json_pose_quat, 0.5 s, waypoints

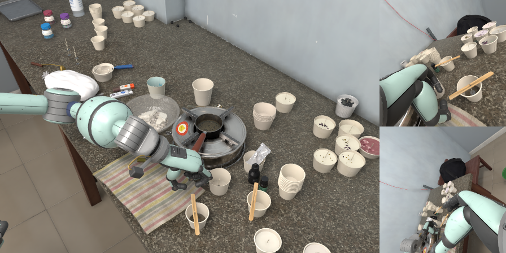R 445 -5 258, 25 97 -6, 90 -25 -36, 96, tips 15 -12 123, 21 106 124, 4 106 125, -13 107 122. L 650 286 60, 11 -1 -99, -96 -25 -10, 9, tips 18 -30 106, 18 -64 107, 6 -43 74, -10 -40 66. Camera 735 -222 743, -12 73 -68, 99 14 -3
{"right": {"position": [0.445, -0.005, 0.258], "rotation": [0.514, -0.648, -0.330, -0.456], "gripper": 0.096, "thumb": [0.015, -0.012, 0.123], "index": [0.021, 0.106, 0.124], "middle": [0.004, 0.106, 0.125], "ring": [-0.013, 0.107, 0.122]}, "left": {"position": [0.650, 0.286, 0.060], "rotation": [0.028, -0.788, 0.613, -0.046], "gripper": 0.009, "thumb": [0.018, -0.030, 0.106], "index": [0.018, -0.064, 0.107], "middle": [0.006, -0.043, 0.074], "ring": [-0.010, -0.040, 0.066]}}

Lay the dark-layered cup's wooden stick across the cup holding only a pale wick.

{"left": {"position": [0.656, 0.270, 0.041], "gripper": 0.000, "thumb": [0.019, -0.040, 0.103], "index": [0.019, -0.055, 0.104], "middle": [0.006, -0.043, 0.072], "ring": [-0.010, -0.040, 0.064]}}
